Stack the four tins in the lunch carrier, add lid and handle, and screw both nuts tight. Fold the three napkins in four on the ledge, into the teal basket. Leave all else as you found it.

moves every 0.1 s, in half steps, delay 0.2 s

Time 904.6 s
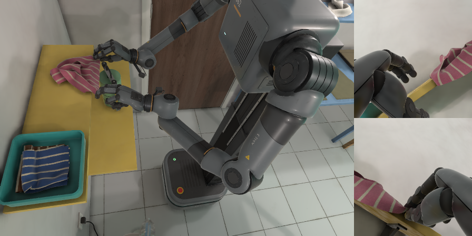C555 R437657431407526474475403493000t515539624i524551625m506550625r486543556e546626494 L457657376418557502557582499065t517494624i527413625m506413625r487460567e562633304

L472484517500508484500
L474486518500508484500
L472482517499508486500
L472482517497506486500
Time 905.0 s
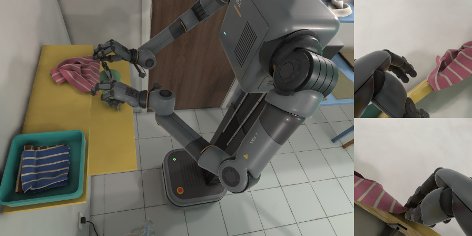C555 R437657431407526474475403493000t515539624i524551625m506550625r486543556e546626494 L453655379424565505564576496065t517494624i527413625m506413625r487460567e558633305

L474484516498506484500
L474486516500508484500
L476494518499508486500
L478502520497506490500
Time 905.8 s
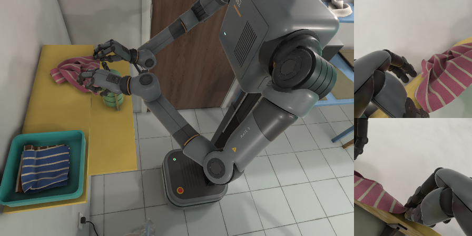C555 R437657431407526474475403493000t515539624i524551625m506550625r486543556e546626494 L442652387439579510577562487065t517494624i527413625m506413625r487460567e547630310

L489512511
L498516504
L500518498
L502518498500500500500
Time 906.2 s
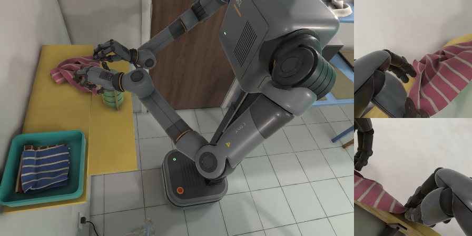C555 R437657431407526474475403493000t515539624i524551625m506550625r486543556e546626494 L439655390444582511580557484065t517494624i527413625m506413625r487460567e543629311

L502520500t500496500i500502500m500503500r500500499
L500518500t500492500i500504500m500505500r500500497
L498510500t500500499i500499500m500499500r500500501
Lt500503500i500498500r500500501
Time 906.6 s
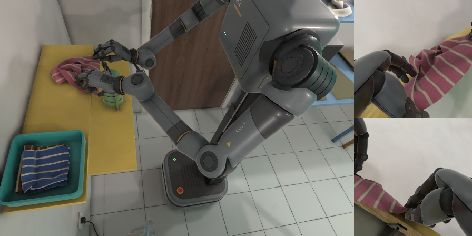C555 R437657431407526474475403493000t515539624i524551625m506550625r486543556e546626494 L439659390444582511580557484062t517492624i527414625m506414625r487460566e544630312

Li500498500
hold
hold
L500502500
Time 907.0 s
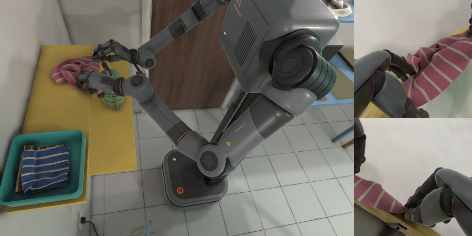C555 R437657431407526474475403493000t515539624i524551625m506550625r486543556e546626494 L439660390444582511580557484065t517494624i527413625m506412625r487460566e544630313

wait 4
L500502500
L500504500
hold
hold
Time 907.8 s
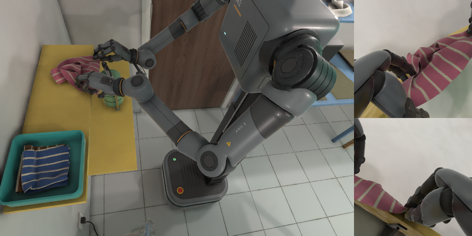C555 R437657431407526474475403493000t515539624i524551625m506550625r486543556e546626494 L439660390444582511580558484065t517494624i527412625m506412625r487460566e544630313

Li500501500m500501500
hold
hold
L500504500
Li500502500
L500506500m500502500
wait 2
L504504496500494498500
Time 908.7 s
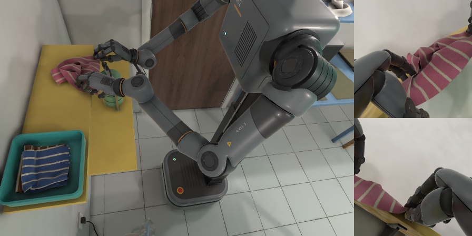C555 R437657431407526474475403493000t515539624i524551625m506550625r486543556e546626494 L439661390443581511580558484065t517494624i527412625m506412625r487460566e545630313

L509504495500490498500
L511504493498488498500i500503500
L511506493498486498500m500503500
L511506493500486498500e505506509
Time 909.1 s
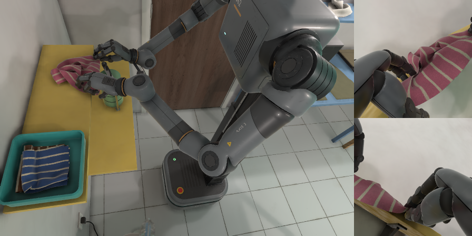C555 R437657431407526474475403493000t515539624i524551625m506550625r486543556e546626494 L441660389443582508581558488065t517494624i527412625m506412625r487460566e546632314

L511506493500486498500
L511506491498486498500
L511506491498486498500
L511506493500486498500
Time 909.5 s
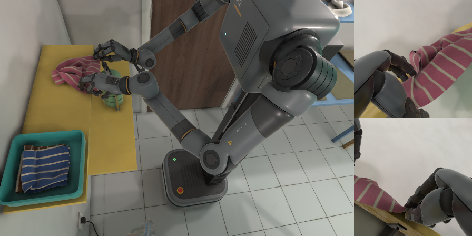C555 R437657431407526474475403493000t515539624i524551625m506550625r486543556e546626494 L443660388442582503581558496065t517494624i527413624m506412625r487460566e547633315

L511506493500486498500i500503501m500504500
L509506493500486498500
L509506493498486498500
L509508493498486498500
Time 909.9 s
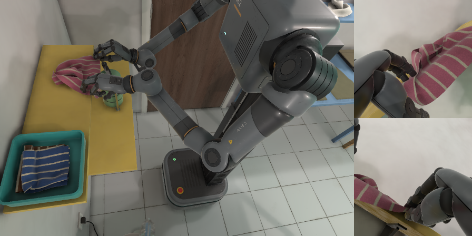C555 R437657431407526474475403493000t515539624i524551625m506550625r486543556e546626494 L445660387442582497581558504065t517494624i527412625m506412625r487460566e549635319

L511508493500486498500
L511508493500486498500i500504500
L509508493500486498500
hold
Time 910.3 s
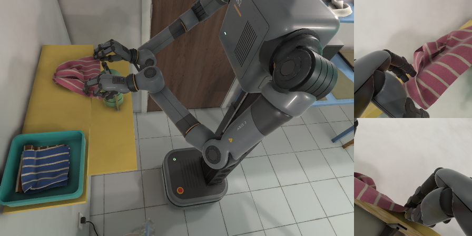C555 R437657431407526474475403493000t515539624i524551625m506550625r486543556e546626494 L447660386442581492580558512065t517494624i527413625m506412625r487460566e551636322

L502508496
Lm500504500
hold
hold
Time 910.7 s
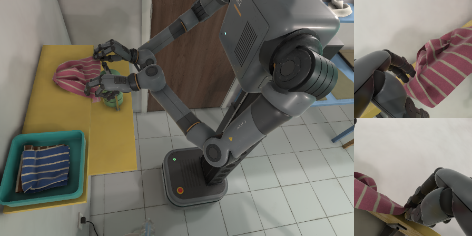C555 R437657431407526474475403493000t515539624i524551625m506550625r486543556e546626494 L448660385442581490580558515065t517494624i527413625m506412625r487460566e551637323

Li500503500
Li500503499
hold
hold
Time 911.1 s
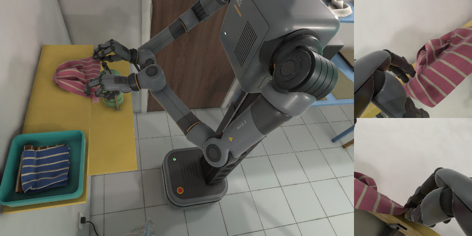C555 R437657431407526474475403493000t515539624i524551625m506550625r486543556e546626494 L448660385442581490580558515065t517494624i527413625m506412625r487460566e551637323

hold
Lm500505500
L500504496t500504500i500496501m500500499
L502498498498498500500t500505500i501494501m500498500
L502490498i501494501
L504482502500500504500i500497500m500497501
L506482501499502508500m500497500
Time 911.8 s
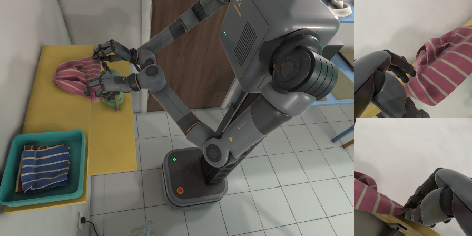C555 R437657431407526474475403493000t515539624i524551625m506550625r486543556e546626494 L448660385442581488580559515071t517498624i528409625m506411624r487460566e551637323

L510492501499504514500
L512500499498506520500
L512504497498506522500e503494472
L512502497498508522500
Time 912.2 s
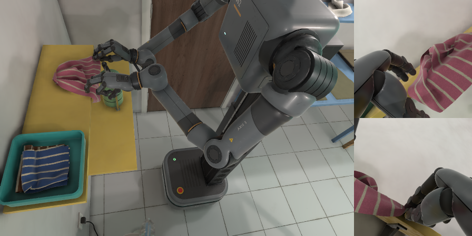C555 R437657431407526474475403493000t515539624i524551625m506550625r486543556e546626494 L449657385436576489575565513075t516499624i528407625m506408625r487460566e553637321

R500500500 L510502497498508522500
L512504497498506522500
L512504499498506522500
L510504499498508522500
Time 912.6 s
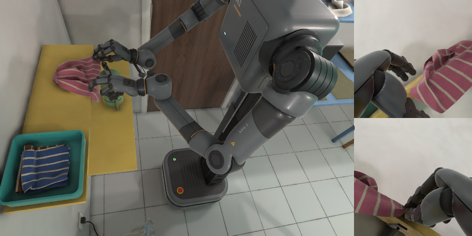C555 R437657431407526474475403493000t515539624i524551625m506550625r486543556e546626494 L451657385425566491566575508075t516499624i528407625m506408625r487460566e553636317

L506510501498508522500
L504516502500506522500
L502518502500506522500
L502518502500508522500
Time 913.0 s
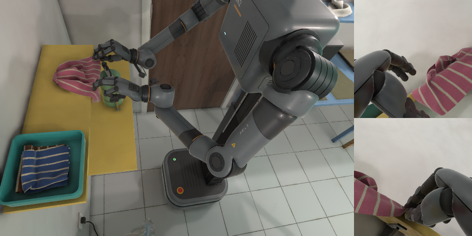C555 R437657431407526474475403493000t515539624i524551625m506550625r486543556e546626494 L453659385414551495551586503075t516499624i528407625m506408625r487460566e552634314

L504518502500508522500
L504520502500506522500
L502518502500506522500
L502516502500506518500
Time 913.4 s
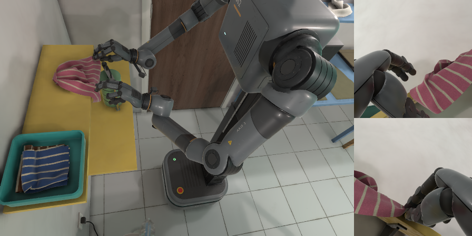C555 R437657431407526474475403493000t515539624i524551625m506550625r486543556e546626494 L454662386407536499536593501075t516499624i528407625m506408625r487460566e549634316

L502508500499504510500
hold
hold
hold
